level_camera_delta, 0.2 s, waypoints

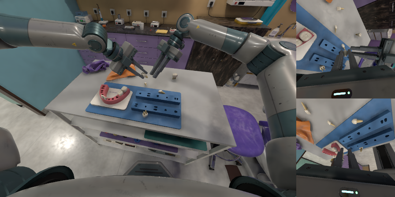R 32 344 459, -52 81 -27, 53 6 -85, 19. L -27 327 439, 58 77 28, 61 -63 49, 20. Base. Camera 515, 0 77 63, 100 0 0

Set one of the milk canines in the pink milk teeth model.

R521514501528462498500 L433508490494504518480
